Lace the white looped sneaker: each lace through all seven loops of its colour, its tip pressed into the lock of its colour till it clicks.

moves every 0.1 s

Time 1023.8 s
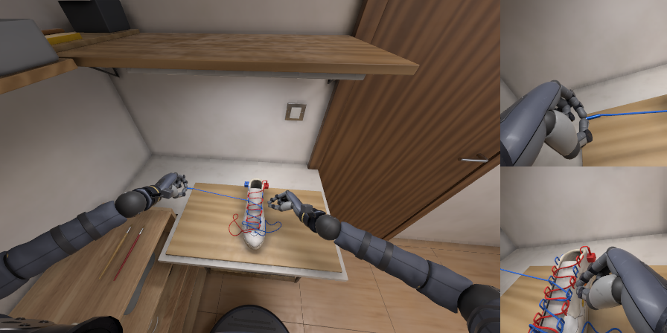C544 R519641344420557517514491599000t513542623i518552625m506544568r490541561l479540555e614602260 L433634356537587531509530405000t517463607i519448608m507456568r490458560l479459554e369588254

R513497514489503500500 L496499500
R510498510492502500500 L497499500
R505499505496501500500
hold
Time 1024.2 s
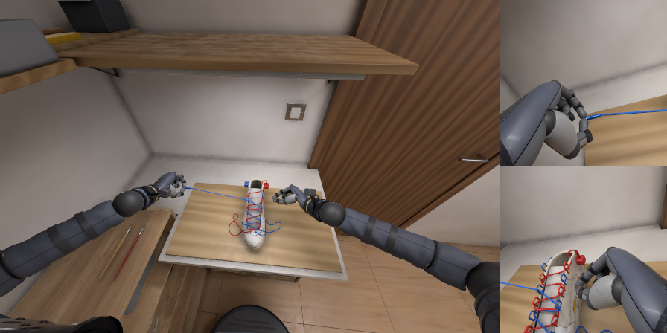C544 R524640349420559512517503598000t513541623i518552625m506544568r490541560l479540555e617594266 L432633356537587531509530405000t517463607i519448608m507456568r490458560l479459554e368587254

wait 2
Rt502502500i501501501
R500500500t501490502i499515503m500500501
Rt499472504i498532503m500500503r500500502l500500501
Rt500453501i497543499m500500505r500500504l500500502
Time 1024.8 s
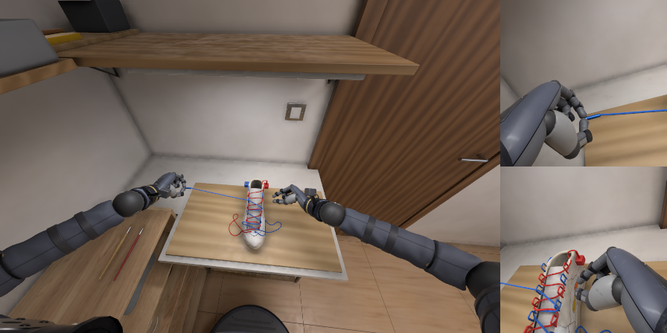C544 R524640349420559512517503598007t514533625i518566628m506544569r490541561l479540555e617594266 L432633356537587531509530405000t517463607i519448608m507456568r490458560l479459554e368587254

Rt501458499i498538496m500500505r500499505l500500503
Rt502472497i499526495r500499503
Rt501485496r500500502l500500502
Rr500500501
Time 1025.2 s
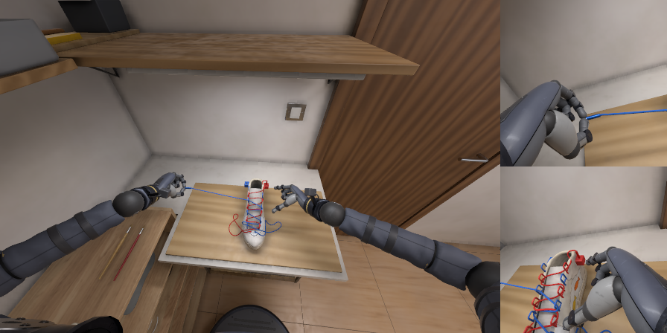C544 R524640349420559512517503598069t515490624i516605624m506544574r490540565l479540558e617594266 L432633356537587531509530405000t517463607i519448608m507456568r490458560l479459554e368587254

Rt500496499l500499501
Rt500499500
hold
Rt501502501i500501500l501499501
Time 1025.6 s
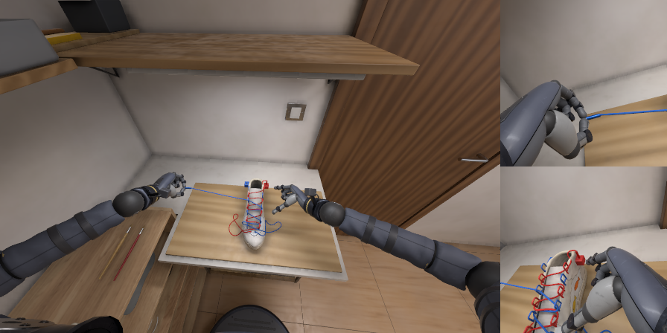C544 R524640349420559512517503598072t515487623i516605624m506544574r490540566l478539559e617594266 L432633356537587531509530405000t517463607i519448608m507456568r490458560l479459554e368587254

hold
Rt500509502i499492502 L502500499
Rt500512501i500489501 L506501499
Rt500512501i500485500 L513502499
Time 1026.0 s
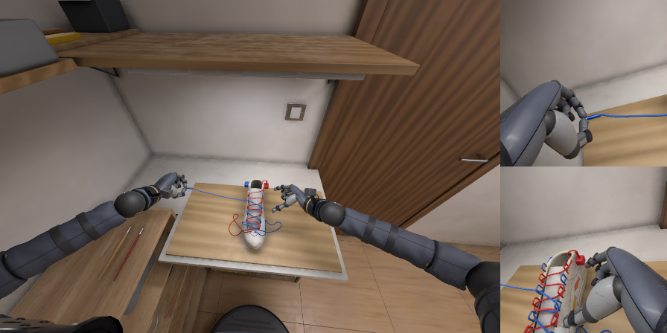C544 R524640349420559512517503598058t515497625i515596626m506544574r490540566l479539560e617594266 L433634356537587531509530405000t517463607i519448608m507456568r490458560l479459554e369587254

Rt500510498i500488495 L520503499500501501500
Rt500510492i500487486 L527504498501502502500
Rt500513485i501488484 L532504498502503502500
R500500500t501511484i501490487 L535503499503503503500e517522510
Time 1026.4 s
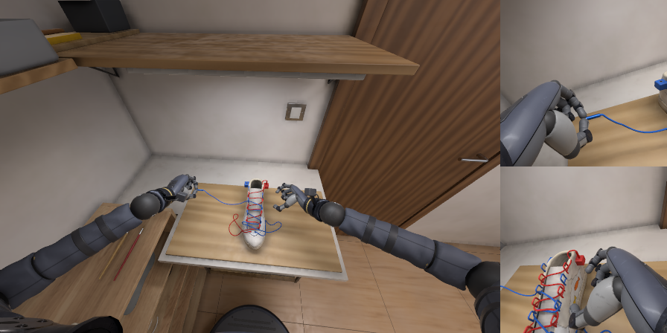C544 R524640349420559512517503598034t516512614i516578611m506544574r490540566l479539560e617595266 L445635355536588532505532405000t517463607i519448608m507456568r490458560l479459554e374596256

Rt501511489i501491495 L536502500503504504500e519522512
R499500501t501512495i501491499 L537501499503505504500e521522512
Ri502488500 L538502499504505504500e522522512
Rt501510499i501492500 L538502499504505504500
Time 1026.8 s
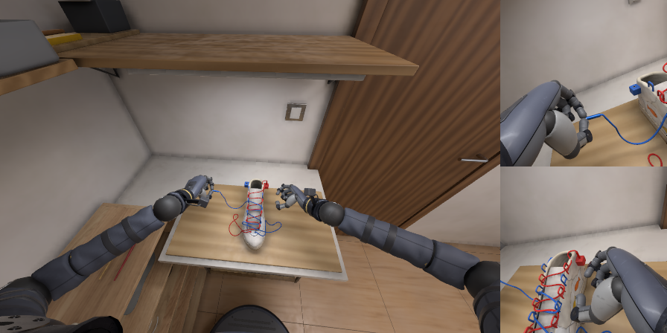C544 R523640349420559512517503598015t517524607i518566608m506544574r490540566l479539560e616595267 L461636355533588534496537407000t517463607i519448608m507456568r490458560l479459554e383606262

Ri501495500 L538502499504505504500
R500500500t501505500i500497500 L537501499503505503500
Rt500502500i500499499 L535502499503504503500
Rt499497499i500496498m500500499r500500499l500500499 L532502499502503502500
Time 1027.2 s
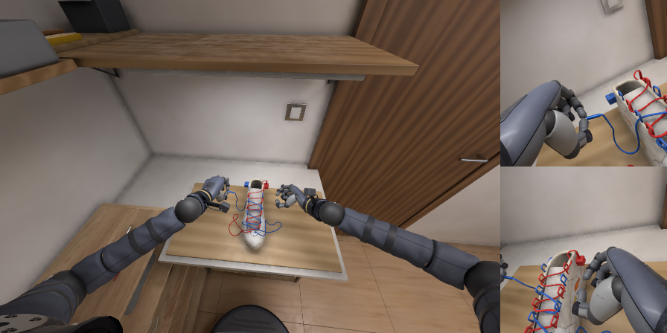C544 R523640349420559512517503598008t517530606i518563608m506544574r490540566l479539560e616595267 L477637355531588536488541410000t517463607i519448608m507456568r490458560l479459554e393614267

Rt500499500i500499500m499500500r500501500l500501500 L530502498501502501500t500498498i501503498
R499500500t500499500m499500500r500501500 L527501498
Rt501503499i500498499m500500499r500500499l500500499 L525502497
Rt500502500i500499500m500500501r500499500l500499500 L524502497e519509506
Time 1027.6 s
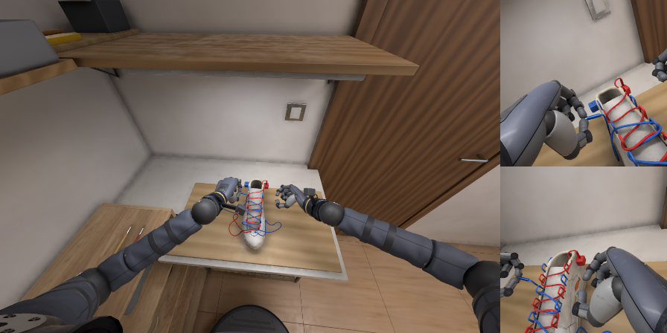C544 R523640349420559512517503598007t517530606i518561607m506543573r490540566l479539559e616595267 L488638354531588536487541410000t517463606i520448608m507456568r490458560l479459554e403619269

R500500501t500502499i500497499m501500500r500500499l500500499 L523502498
R499500501t500502501i500501501m500500501r500500501l500500501 L522501499
R498500502t500502500i500499500r500501500 L521501499
R498501502t500501501i500502501r500500501 L521500499
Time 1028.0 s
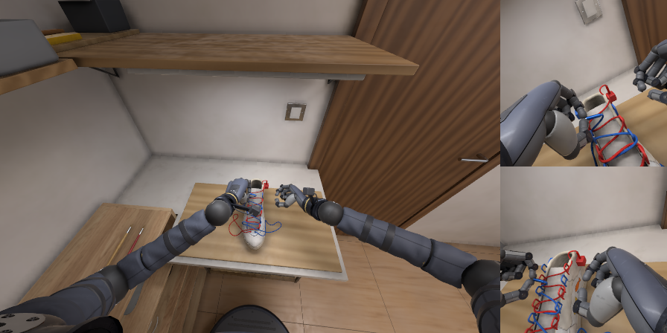C544 R523640350420559512517503598004t517532606i518560607m506543574r490540566l479539560e616595267 L497638354531588536487541410000t517463606i520448608m507456568r490458560l479459554e411622272

R498501502 L521500499
R498501502 L521501498
R498500503 L521501498
R498500503 L520501499e517503505
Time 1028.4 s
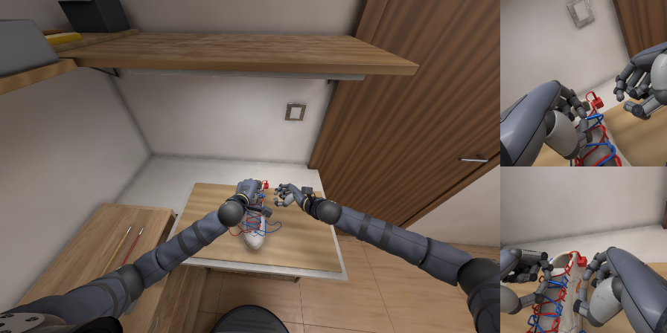C544 R522641351420559512517503598005t517532607i518562608m506543574r490540566l479539560e615595268 L507639353531588536487541410000t517463606i520448608m507456568r490458560l479459554e419625273

R498501503 L520500499e516502506
R498501503 L516500499
L512500499
R499500501 L506501499
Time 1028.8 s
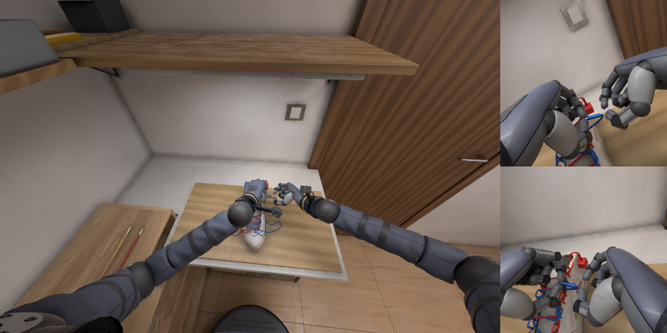C544 R521641352420559512517503598005t517532607i518562608m506543574r490540566l479539560e614596269 L513639353531588536487541410000t517463606i520448608m507456568r490458560l479459554e425626275

hold
hold
L500499500
hold
R499500499499501499500
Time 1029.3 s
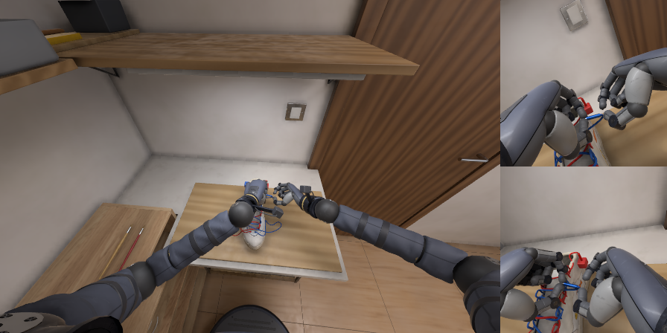C544 R521641352420559512517503598005t517532607i518562608m506543574r490540566l479539560e614596269 L513639353531588536487541410000t517463606i520448608m507456568r490458560l479459554e426626275

R497500499499501497500 L500500500
R494499499499502495500
R491499499498503493500
R491499499498503493500
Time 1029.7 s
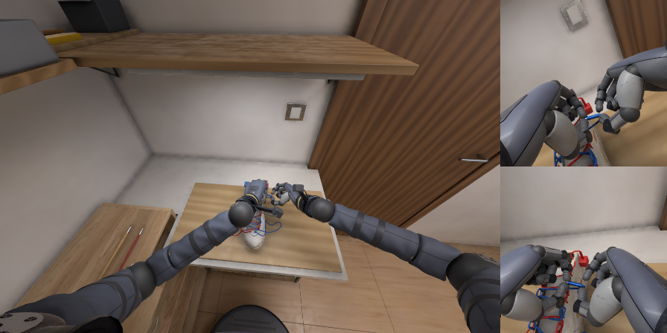C544 R518641351425565513521504598005t517532607i518562608m506543574r490540566l479539560e612597271 L513639353531588536487541410000t517463606i520448608m507456568r490458560l479459554e426626275

R493499499499502495500
R496500500499502497500
hold
hold
